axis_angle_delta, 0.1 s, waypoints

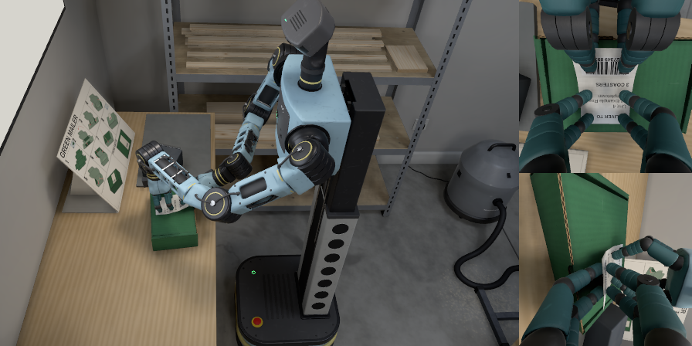R 410 11 94, 79 9 -60, 60 6 80, 1, tips 19 -8 131, 19 9 131, -19 9 131, -19 -8 131. L 477 17 84, -13 -1 -99, -11 99 0, 35, tips 18 26 131, 19 -25 131, -19 -25 130, -19 26 130. Base. Camera 320 1122 1324, -10 -70 -70, -100 7 6

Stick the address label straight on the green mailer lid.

right position: 0.5 0.1 0.5; rotation: 0.12 0.99 0.07 0.1; gripper: 1.9; thumb: 0.0 -1.1 -0.1; index: 0.0 0.8 0.0; middle: 0.0 0.7 0.0; ring: 0.0 -1.1 -0.1
left position: 0.1 0.1 -0.8; rotation: -0.20 0.98 -0.05 1.0; gripper: 3.5; thumb: 0.0 0.0 0.0; index: 0.0 0.0 0.0; middle: 0.0 -0.2 0.1; ring: 0.0 -0.1 0.1
base: 0.0 -0.1 0.0
